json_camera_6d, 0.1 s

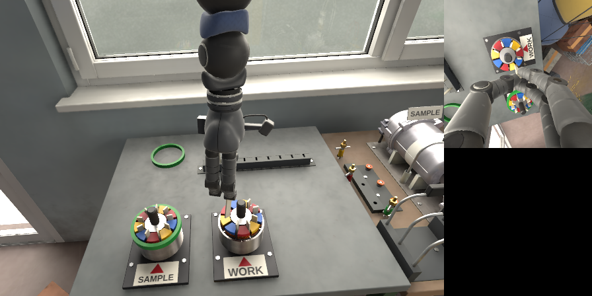R 8 80 535, 2 86 51, -22 50 -84, 0, tips 0 -5 174, 15 9 177, -15 4 175. Base. Camera 593, -4 -77 -63
{"arm": {"position": [0.008, 0.080, 0.535], "rotation": [0.975, 0.098, -0.198, -0.220, 0.496, -0.840], "gripper": 0.000, "thumb": [0.000, -0.005, 0.174], "index": [0.015, 0.009, 0.177], "middle": [-0.015, 0.004, 0.175]}, "base": [0.000, 0.000, 0.000]}

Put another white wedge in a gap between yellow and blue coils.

{"arm": {"position": [0.008, 0.088, 0.541], "rotation": [0.976, 0.106, -0.192, -0.219, 0.501, -0.838], "gripper": 0.000, "thumb": [0.000, 0.012, 0.165], "index": [0.015, -0.008, 0.169], "middle": [-0.015, -0.009, 0.169]}, "base": [0.000, 0.000, 0.000]}
